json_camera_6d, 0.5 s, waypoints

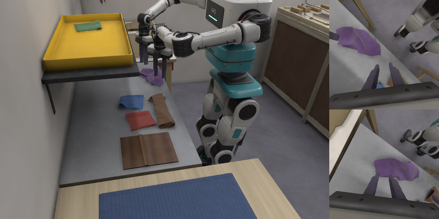R -131 -303 1633, -4 88 48, 62 40 -68, 36. L -27 -196 1452, -2 78 62, 90 28 -33, 36. Base. Camera 756, 1 -83 -56
{"right": {"position": [-0.131, -0.303, 1.633], "rotation": [0.787, -0.270, 0.555, 0.616, 0.401, -0.678], "gripper": 0.036}, "left": {"position": [-0.027, -0.196, 1.452], "rotation": [0.429, -0.555, 0.713, 0.903, 0.278, -0.327], "gripper": 0.036}, "base": [0.000, 0.000, 0.000]}

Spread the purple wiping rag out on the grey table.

{"right": {"position": [-0.140, -0.276, 1.623], "rotation": [0.550, -0.466, 0.694, 0.835, 0.318, -0.448], "gripper": 0.036}, "left": {"position": [-0.034, -0.193, 1.489], "rotation": [0.543, -0.528, 0.653, 0.839, 0.370, -0.398], "gripper": 0.036}, "base": [0.000, 0.000, 0.000]}
